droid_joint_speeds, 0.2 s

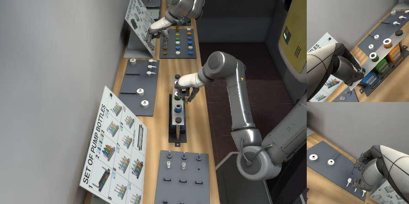R joints 82 77 -113 124 26 -47 99, 601 -303 1082, 0 0 -100, 100 0 0, 33, tips 15 26 134, 26 75 135, 7 75 135, -11 44 71. L joints 27 21 -58 131 3 -101 57, 475 20 1041, 1 0 -100, -97 26 -1, 1, tips 17 -39 134, 17 -62 135, 7 -49 68, -11 -47 60. Torso joints 902. Base. Camera 550 769 1760, 6 -71 -70, -100 -4 -4

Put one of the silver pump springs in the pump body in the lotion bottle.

[0.01, 0.01, 0.00, 0.01, 0.01, 0.00, -0.01, 0.68, 0.000, 0.000, 0.000, 0.000, 0.000, 0.000, 0.000, 0.000, 0.000, 0.000, 0.000, 0.000, 0.35, -0.49, -0.13, -0.42, -0.03, -0.15, 0.15, 1.00, 0.000, 0.000, 0.000, 0.000, 0.000, 0.000, 0.000, 0.000, 0.000, 0.000, 0.000, 0.000, -0.005, 0.000, 0.000, 0.00]
